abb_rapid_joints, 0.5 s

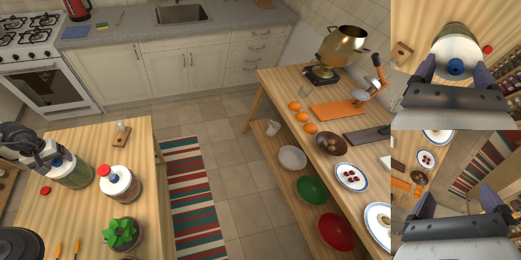R joints 93 55 -76 71 88 -103 107, 598 -458 427, 4 4 -100, -100 1 -4, 94. L joints 40 116 -91 114 -83 42 -123, 151 621 179, -3 -6 -100, -90 43 0, 80. Torso joints 479. Base. Camera 220 39 776, 47 30 -83, 54 -84 0
T_ROB_R: MoveAbsJ [92.7,54.7,-76.4,71.0,87.8,-102.8,106.7], vmax, fine, tool0;
T_ROB_R: g_MoveTo 94.0;
T_ROB_L: MoveAbsJ [40.5,116.2,-91.2,113.7,-82.7,41.5,-123.3], vmax, fine, tool0;
T_ROB_L: g_MoveTo 79.7;
Set_torso [479.2];
Set_base [0.0,0.0,0.0];

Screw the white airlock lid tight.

T_ROB_R: MoveAbsJ [92.8,54.7,-76.4,70.9,87.8,-102.9,106.5], vmax, fine, tool0;
T_ROB_L: MoveAbsJ [40.4,115.0,-90.9,114.3,-87.4,43.7,-166.2], vmax, fine, tool0;
T_ROB_L: g_MoveTo 79.8;
Set_base [0.0,-0.1,0.0];
